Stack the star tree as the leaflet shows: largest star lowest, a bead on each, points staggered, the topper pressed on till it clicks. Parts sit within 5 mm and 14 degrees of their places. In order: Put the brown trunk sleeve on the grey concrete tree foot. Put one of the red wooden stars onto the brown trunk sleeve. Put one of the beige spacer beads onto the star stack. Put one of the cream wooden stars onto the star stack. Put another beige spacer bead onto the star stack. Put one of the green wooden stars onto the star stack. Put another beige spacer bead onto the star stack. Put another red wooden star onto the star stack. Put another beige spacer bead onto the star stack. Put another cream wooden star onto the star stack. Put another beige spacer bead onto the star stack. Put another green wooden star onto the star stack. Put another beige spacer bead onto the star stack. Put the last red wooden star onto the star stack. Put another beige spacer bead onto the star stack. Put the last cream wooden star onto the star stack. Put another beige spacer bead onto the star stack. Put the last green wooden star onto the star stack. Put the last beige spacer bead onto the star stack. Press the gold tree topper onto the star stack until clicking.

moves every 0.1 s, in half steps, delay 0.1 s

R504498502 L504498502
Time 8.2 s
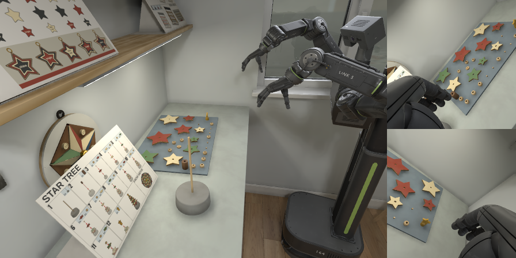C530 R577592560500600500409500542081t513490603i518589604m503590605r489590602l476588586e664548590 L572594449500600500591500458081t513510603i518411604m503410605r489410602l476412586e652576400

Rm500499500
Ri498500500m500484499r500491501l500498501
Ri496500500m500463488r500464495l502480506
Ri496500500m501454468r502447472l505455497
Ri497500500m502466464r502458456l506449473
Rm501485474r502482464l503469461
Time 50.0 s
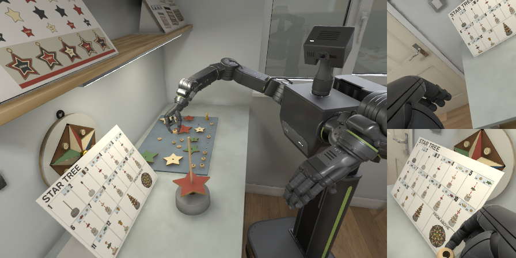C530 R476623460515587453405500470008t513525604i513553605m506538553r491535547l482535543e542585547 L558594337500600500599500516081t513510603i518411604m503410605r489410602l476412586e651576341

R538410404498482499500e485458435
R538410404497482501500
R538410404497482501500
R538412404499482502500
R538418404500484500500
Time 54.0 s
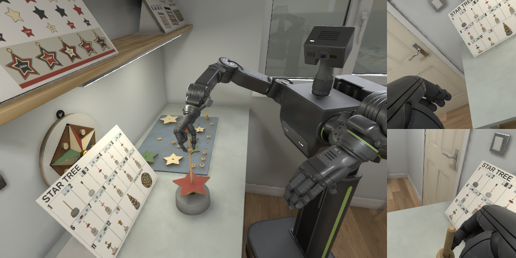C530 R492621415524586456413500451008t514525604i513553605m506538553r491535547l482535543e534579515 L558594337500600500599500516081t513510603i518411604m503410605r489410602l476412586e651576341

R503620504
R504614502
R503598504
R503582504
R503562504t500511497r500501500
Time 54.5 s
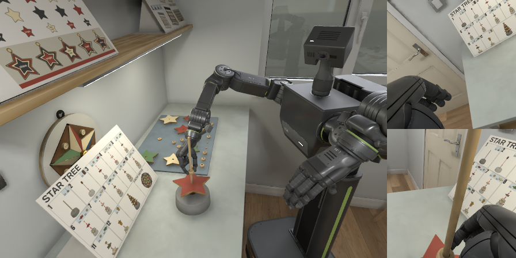C530 R492645415525586456413500451008t514525604i513553605m506538553r491535547l482535543e531588513 L557594337500600500599500516081t513510603i518411604m503410605r489410602l476412586e651576341

R503544504
hold
R503510504
hold
hold
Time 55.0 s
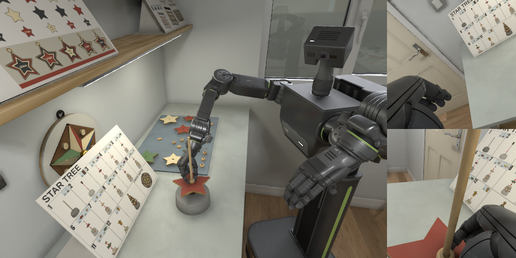C530 R493652415525586456413500451008t513525604i513554605m506538553r491536547l482535543e530591512 L558594337500600500599500516081t513510603i518411604m503410605r489410602l476412586e651576341

hold
Rt500508498i501492498
R501498503t500503499i500497499
Rt500499500i500501500
R501496503t500499500i500501500
R501482503t500498500i500502500
R502468505t500498500i500502500
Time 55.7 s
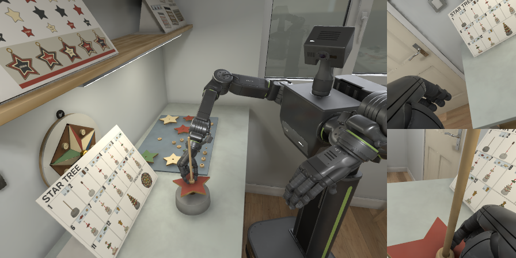C530 R492652415525586456413500451011t513524604i513556605m506538553r491536547l482535543e530591512 L558594337500600500599500516081t513510603i518411604m503410605r489410602l476412586e651576341

R499464520t500494500i500505500m500500501r500499501l500500501e505482516
R496472537t500488500i500511500m500499505r500498503l500500502
R490482561t500484500i500516500r500499505l500498504
R484492580500502500500t500482500i500518500m500500505r500499504l500499502
R479498602502508501500t500481500i500518500m500500505l501499504
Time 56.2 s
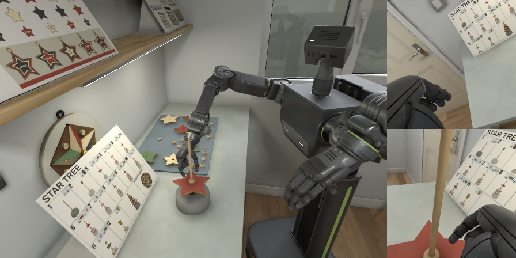C530 R491647422524586456413500451032t513510604i513570605m506537557r491534551l481534546e531588517 L558594337500600500599500516081t513510603i518411604m503410605r489410602l476412586e651576341

R478504618503518499500r500500502l501499503
R480506623503528499500m500499503e530478580
R481508621501538498500i500501500r500500502e533476574
R483508613501542498500t500499500r500500502l500500501e531494573
R483508604502546496500e527512569
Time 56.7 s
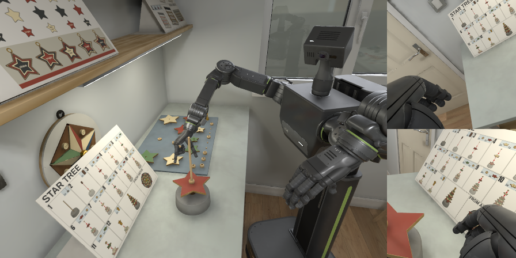C530 R485648448515587453404500471055t513493604i513585605m506536562r492534555l482533550e537585538 L558594337500600500599500516081t513510603i518411604m503410605r489410602l476412586e651576341

R483510600504546497500
R483510600504548497500
R484510598503548499500
R484508598503548499500
R482508597503548499500
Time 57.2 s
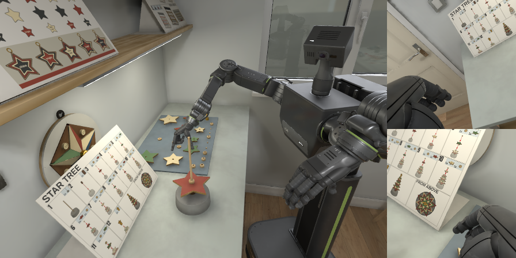C530 R481650467501587451400502501056t513493604i513585605m506536562r491534555l482533550e542588549 L557594337500600500599500516081t513510603i518411604m503410605r489410602l476412586e651576340

R482510597504548497500e524508536
R482510597504548497500e522506530
R483510595504548497500e520508526
R483508595503548499500e520510526
R483508595503548499500e519506524
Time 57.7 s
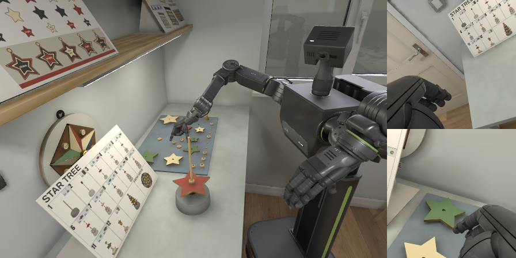C530 R477652487486588455407504535056t513493604i513585605m506536562r491534555l482533550e548591557 L558594337500600500599500516081t513510603i518411604m503410605r489410602l476412586e651576341

R483508595503548499500
R483508595504548500500
R483510595504548500500e511524517
R483510595504548497500
R482510597504548497500
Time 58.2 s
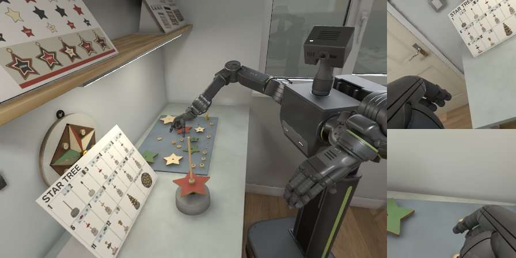C530 R472655510472589465427503568056t513493604i513585605m506536562r491534555l482533550e552595563 L558594337500600500599500516081t513510603i518411604m503410605r489410602l476412586e651576340

R481508594503548499500
R481508594503548499500
R481508594503548499500
R481508594504548497500
R482510593504548497500
